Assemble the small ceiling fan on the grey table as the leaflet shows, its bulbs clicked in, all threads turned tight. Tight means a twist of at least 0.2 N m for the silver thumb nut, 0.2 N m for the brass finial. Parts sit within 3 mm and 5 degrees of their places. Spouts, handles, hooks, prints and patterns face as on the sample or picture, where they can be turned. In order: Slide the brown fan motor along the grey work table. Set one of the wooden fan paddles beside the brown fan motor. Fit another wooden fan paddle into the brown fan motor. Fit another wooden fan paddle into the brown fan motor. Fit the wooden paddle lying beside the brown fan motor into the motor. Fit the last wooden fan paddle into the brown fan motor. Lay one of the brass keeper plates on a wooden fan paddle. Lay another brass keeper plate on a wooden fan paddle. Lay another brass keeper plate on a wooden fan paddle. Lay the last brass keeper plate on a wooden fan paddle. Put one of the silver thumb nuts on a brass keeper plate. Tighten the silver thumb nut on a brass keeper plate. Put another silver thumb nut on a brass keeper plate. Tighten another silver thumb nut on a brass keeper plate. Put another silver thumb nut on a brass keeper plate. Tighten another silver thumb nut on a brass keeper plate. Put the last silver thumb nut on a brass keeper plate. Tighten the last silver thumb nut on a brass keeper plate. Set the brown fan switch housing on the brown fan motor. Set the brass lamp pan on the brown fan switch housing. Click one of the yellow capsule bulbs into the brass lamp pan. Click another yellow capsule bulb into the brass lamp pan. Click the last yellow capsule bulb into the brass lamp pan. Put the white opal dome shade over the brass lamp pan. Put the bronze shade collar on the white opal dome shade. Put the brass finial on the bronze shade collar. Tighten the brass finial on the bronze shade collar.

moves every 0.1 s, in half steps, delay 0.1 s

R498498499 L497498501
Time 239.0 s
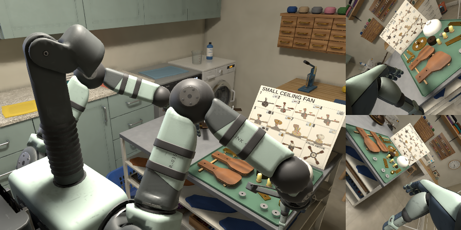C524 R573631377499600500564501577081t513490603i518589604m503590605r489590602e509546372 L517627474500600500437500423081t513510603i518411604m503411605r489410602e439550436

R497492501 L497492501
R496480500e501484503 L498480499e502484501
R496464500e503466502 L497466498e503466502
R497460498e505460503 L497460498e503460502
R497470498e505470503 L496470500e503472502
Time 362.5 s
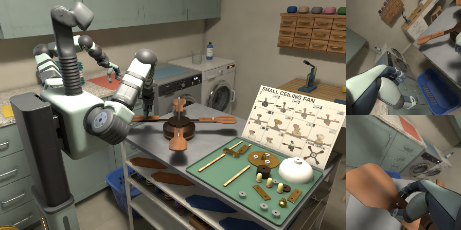C524 R459649574489598483501517599033t512515604i520560605m506560605r492536547e473555500 L415606606500600500441500419048t513491604i517430606m504430605r490429603e337562576

R500496496
hold
hold
R499502497
R499508497
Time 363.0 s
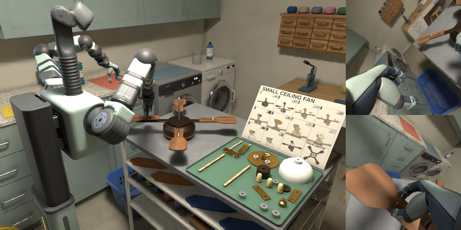C524 R459648574489598483501517599033t512515604i520560605m506560605r492536547e473555499 L415606606500600500441500419048t513491604i517430606m504430605r490429603e337562576

R499510497
R501508498t503517496i499494498m499493498
R501504498t501506499i500498499m500498499
Rt500499500i500501500m500501500
hold
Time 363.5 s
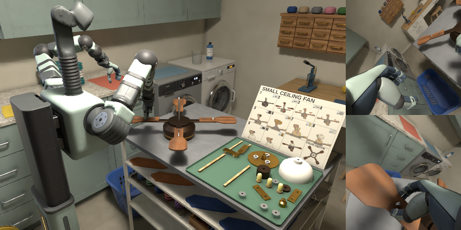C524 R459651574489598483501517599033t513515604i520560605m506560604r492536547e473556500 L415606606500600500441500419048t513491604i517430606m504430605r490429603e337562576

Rt499499500i500501500m500501500
Rt500499500i500501500m500501500
Rt500497500i500503500m500503500
Rt500494500i500507501m500507501r500499502
Rt500492500i500510501m500510501r500499504
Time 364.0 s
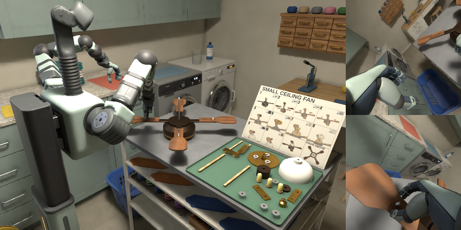C524 R459651574489598483501517599038t512512605i520563605m506563605r492536547e473556500 L415606606500600500441500419048t513491604i517430606m504430605r490429603e337562576

Rt500493500i500509500m500509500r500499505
Rr500499505
Rr500499504
R500496496r500499503
R500476496i500501500r500500502
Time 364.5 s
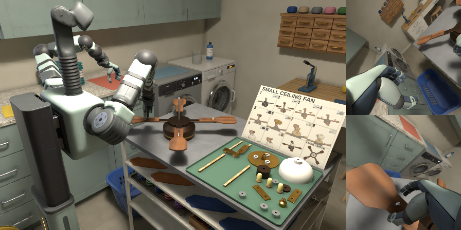C524 R459651574489598483501517599056t512505605i520573605m506573605r492534554e473556500 L415606606500600500441500419048t513491604i517430606m504430605r490429603e337562576

R503456492t501502500i500498500m500498500
R524454473501506498500t501506500i500494500m500495500
R551468449501512498500t500509500i500491500m500492500
R572486432504516498500t500511500i500489500m500490500
R581498424504516498500t500506500i500495500m500495500e549480441
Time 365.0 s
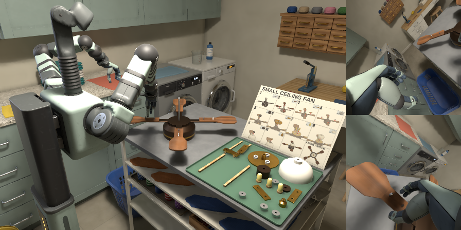C524 R466642568489598485507516598044t513511605i520566605m506567605r492534555e475550494 L415606606500600500441500419048t513491604i517430606m504430605r490429603e337562576

R585502419504516498500t500503500i500495500m500495500
R583502420502518497500t500503500i500498500
R582502419502518497500t500504500i500497500
R582502419502518497500t500501500i500499500
R584502423502518497500t500501500
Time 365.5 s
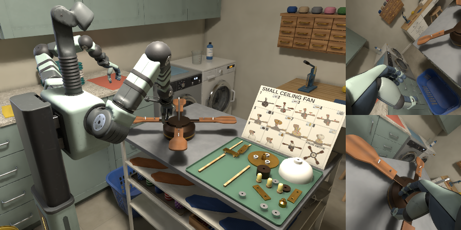C524 R489643548490599490523512597031t513518605i520560605m506561605r492534555e487545477 L415606606500600500441500419048t513491604i517430606m504430605r490429603e337562576

R589502426502518497500
R594502434502518497500t500501500
R599502444503518495500
R604502455503518495500
R608502464503518495500
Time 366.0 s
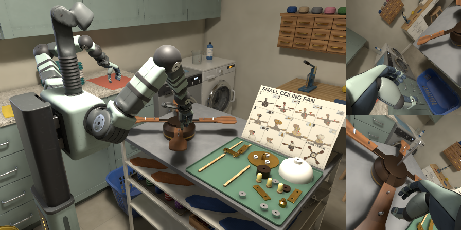C524 R514644531492599494539509592030t513518605i520560605m506561605r492534555e495545461 L416606606500600500441500419048t513491604i517430606m504430605r490429603e337562576

R608504471502518497500
R609502474500518496500
R609502477502518494500
R609500477503518495500
R608504476503518495500
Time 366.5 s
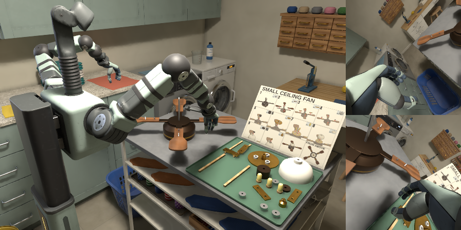C524 R543645525495600497554505584030t513518605i520560605m506561605r492534555e502551456 L416606606500600500441500419048t513491604i517430606m504430605r490429603e337562576

R607508477502518494500
R595530480502520494500
R579552484503520495500
R547564489503518495500
R518556495500514496500
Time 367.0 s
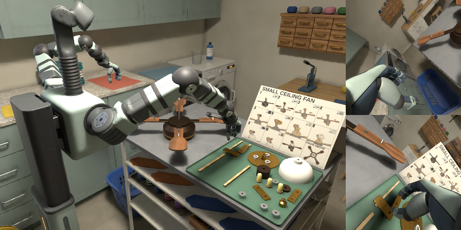C524 R568653521498600500568501574030t513518605i520560605m506561605r492534555e510563459 L416606606500600500441500419048t513491604i517430606m504430605r490429603e337562576

R502534497
R498510499501502498500
hold
R497498498
hold
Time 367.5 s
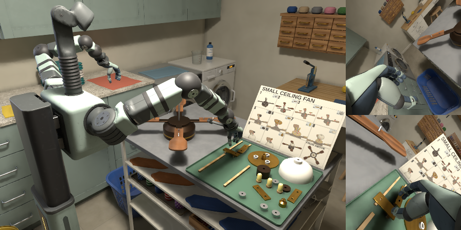C524 R569659521500600500571500570030t513518605i520560605m506561605r492534555e512568461 L415606606500600500441500419048t513491604i517430606m504430605r490429603e337562576

R499502497
R498518499
R496536500e511528505
R494548501
R496548500500502500500
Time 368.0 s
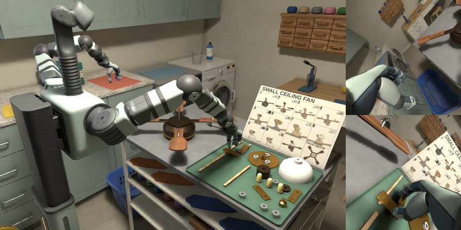C524 R569664521500600500571500570030t513518605i520560605m506561605r492534555e513570462 L416606606500600500441500419048t513491604i517430606m504430605r490429603e337562576

R496538500
R498526499
R498514499
hold
hold
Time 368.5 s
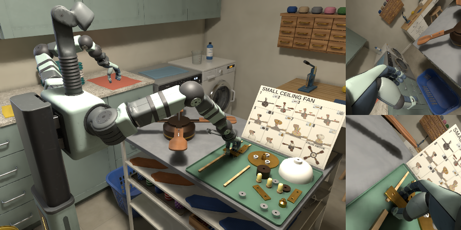C524 R568672521499600500572500570030t513518605i520560605m506561605r492534555e515576464 L416606606500600500441500419048t513491604i517430606m504430605r490429603e337562576

Rt500502500i500498500m500499500
Rt500505500i500495500m500496500
Rt500505500
Rt500505500i500495500m500496500
Rt500500499i500500499m500496501
Rt500504499i500498499m499499500
Rt501511497i499495498m499497498r500500499
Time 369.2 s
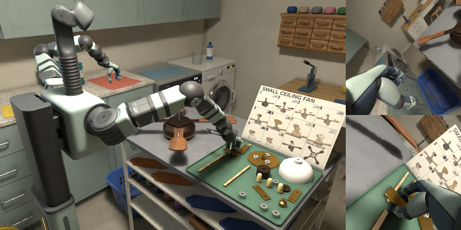C524 R568672521499600500572500570024t513521605i520556606m506557605r492534555e515576464 L416606606500600500441500419048t513491604i517430606m504430605r490429603e337562576

Rt502518495i499492498m499495497r500500497
Rt502519495i499491498m500493497
Rt501517495
Rr500500498
Ri498490497r500500498
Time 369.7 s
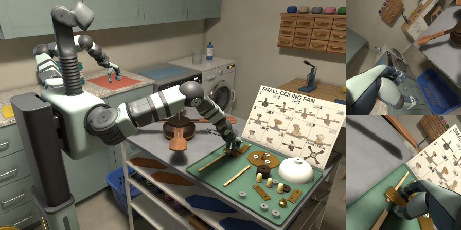C524 R568672521499600500572500570021t513523604i520556605m505557605r492534553e515577464 L416606606500600500441500419048t513491604i517430606m504430605r490429603e337562576

Rr500500498
hold
Rt502516495r500500498
R498498499
hold
Rr500501498
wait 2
R493486500
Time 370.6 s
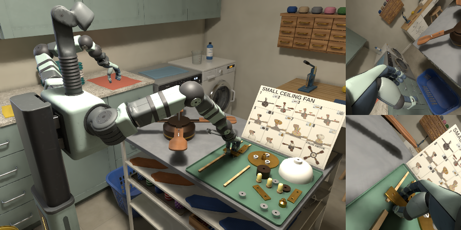C524 R568672521499600500572500570021t512523604i520556605m505557605r492535548e515577464 L416606606500600500441500419048t513491604i517430606m504430605r490429603e337562576

R483472501500504500500i499491498r500501499
R455458507501514498500
R429448512500524500500
R409442516500530500500
R404440517500532500500
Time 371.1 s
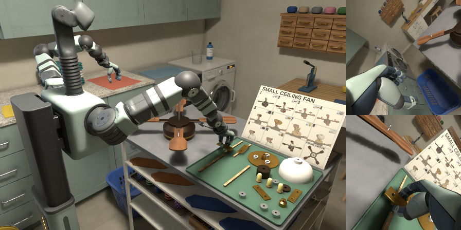C524 R558663523500600500580500561021t512523604i520556605m505557605r492536547e511567464 L416606606500600500441500419048t513491604i517430606m504430605r490429603e337562576

R401440518500532500500
R402440516500532500500
R403442515499532502500
R400440515501534503500
R399440517502534501500
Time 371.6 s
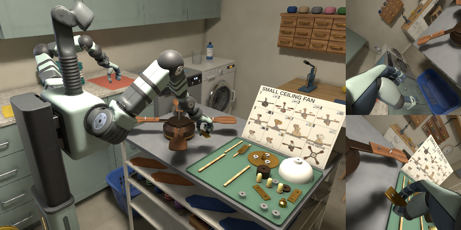C524 R532648527500600500594500535021t512523604i520556605m505557605r492536547e497551471 L416606606500600500441500419048t513491604i517430606m504430605r490429603e337562576

R399440517500534500500
R403444515499534502500
R410452514501532503500
R437486510502528501500
R465518504500524500500
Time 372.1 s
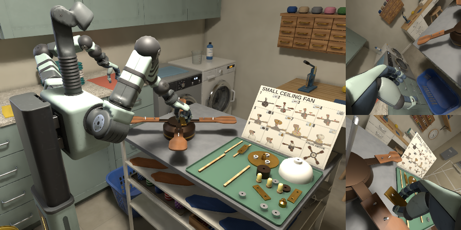C524 R508634531500600501600500507021t512523604i520556605m505557605r492536547e478541480 L415606606500600500441500419048t513491604i517430606m504430605r490429603e337562576

R486524500499514502500
hold
hold
hold
hold
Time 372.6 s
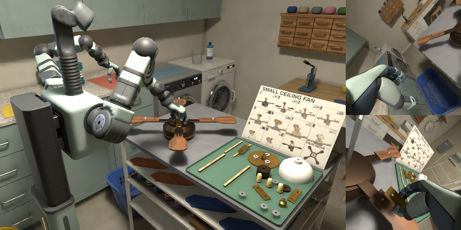C524 R505638532500600500600500498021t512523604i520556605m505557605r492536547e475543485 L416606606500600500441500419048t513491604i517430606m504430605r490429603e338562576

hold
R502516497504502498500
R502534497507502497500
R500540496508502498500
R500534496
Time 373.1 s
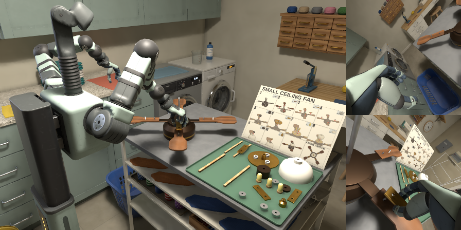C524 R505642532501600503600499497021t512523604i520556605m505557605r492536547e476544487 L415606606500600500441500419048t513491604i517430606m504430605r490429603e337562576

R500520496
hold
hold
hold
R499498494
R499502494
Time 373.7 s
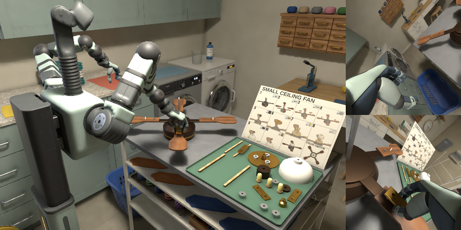C524 R505646532501600505600499497021t512523604i520556605m505557605r492536547e477547489 L415606606500600500441500419048t513491604i517430606m504430605r490429603e337562576

R499508497
R499512497
R499508497
hold
hold
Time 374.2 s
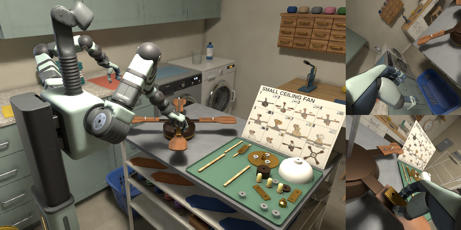C524 R505648532501600504600499497021t513523604i520556606m505557605r492536547e478548490 L415606606500600500441500419048t513491604i517430606m504430605r490429603e337562576

hold
hold
hold
R502500494
hold
hold
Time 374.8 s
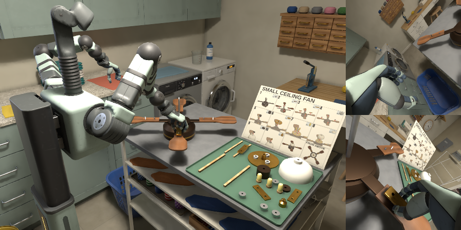C524 R505649531501600505600499497021t513523604i520556606m505557605r492536547e478548490 L415606606500600500441500419048t513491604i517430606m504430605r490429603e337562576

hold
R499504494
R499508494
R500508496
hold
hold
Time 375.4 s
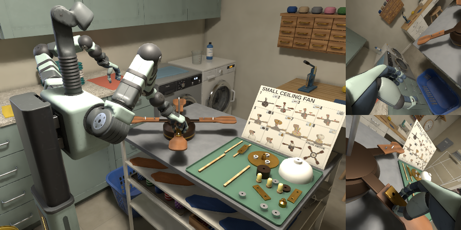C524 R505650531501600505600499497021t513523604i520556606m506557605r492536547e478549491 L415606606500600500441500419048t513491604i517430606m504430605r490429603e337562576

Rt500512497i499492498m500494498
Rt500504499i500497499m500498499
Rt500499500i500501500m500501500
hold
Rt500499500i500501500m500501500
Ri500501500m500501500
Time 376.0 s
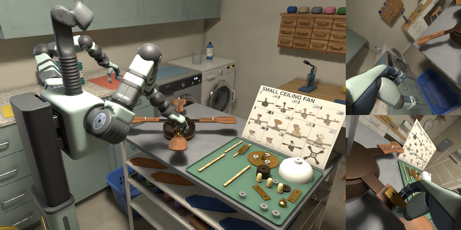C524 R505650531501600505600499497024t514521604i520557606m506558605r492536547e478549491 L415606606500600500441500419048t513491604i517430606m504430605r490429603e337562576

Rt499497500i500503500m500504500
Rt499494500i500506500m500507500r500499503
Rt498493500i500505500r500498505
Rt498493500r500498505
R499498497m500500501r500499505
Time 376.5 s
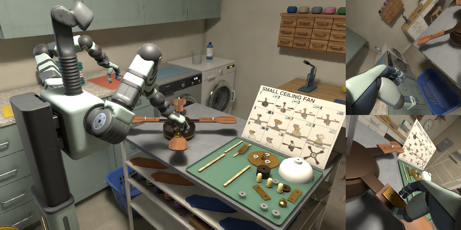C524 R505650531501600504600499496035t513516604i520563606m506564605r492534550e478549491 L416606606500600500441500419048t513491604i517430606m504430605r490429603e337562576

R499478497t500499500r500500504e504492486
R502458494t500503500i500497499r500500504e503480473
R519454477502506501500t501505500i500497500m500496500r500500502e506474464
R540462455502512501500t501505500i500497500m499497499e515478457
R561480437500518500500t500501500i500500501e529490454
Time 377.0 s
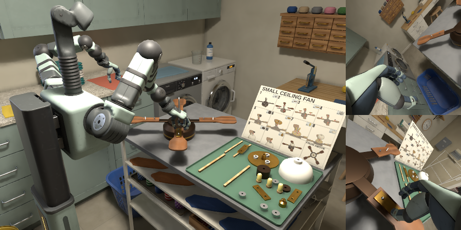C524 R508643528501600505600499494033t513516604i520561605m506562606r492534555e479545486 L415606606500600500441500419048t513491604i517430606m504430605r490429603e337562576

R572494427499522502500t500501500i500499500m500499500e538500455
R578498422499524502500t500507499i499496499m500496499r500500499e540502455
R575498422498524499500t500501500i500500499m500500501r499500500e538504458
R576500420498524499500i500501500r500500501
R574500421499524502500m500502501r500500501
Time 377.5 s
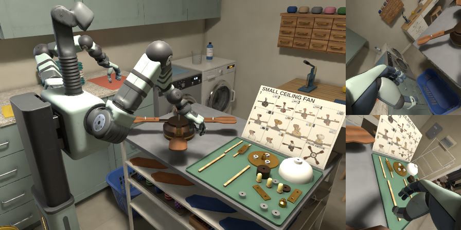C524 R527641510501600504597500474026t513521604i520559605m505559605r491534555e488544473 L416606606500600500441500419048t513491604i517430606m504430605r490429603e337562576

R575498422499524502500
R575500422498522499500
R575500422498522499500
R575498422500524500500
R576498420500524500500
